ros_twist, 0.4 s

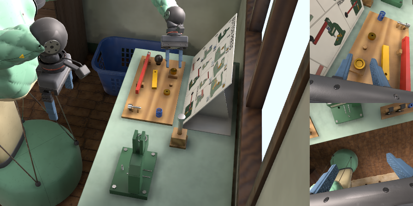R 505 -465 371, 0 0 -100, 0 -100 0, 110. L 742 102 65, 14 -75 -64, -98 -18 0, 41. Base. Camera 870 -1140 1122, -11 69 -72, 98 19 3

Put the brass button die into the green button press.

right_twist: {linear: {x: 0.000, y: 0.000, z: 0.000}, angular: {x: 0.00, y: 0.00, z: 0.00}}
right_gripper: {position: 0.110}
left_twist: {linear: {x: 0.003, y: -0.009, z: -0.046}, angular: {x: 0.00, y: 0.00, z: -0.02}}
left_gripper: {position: 0.041}
cmd_vel: {linear: {x: 0.000, y: 0.000}, angular: {z: 0.000}}
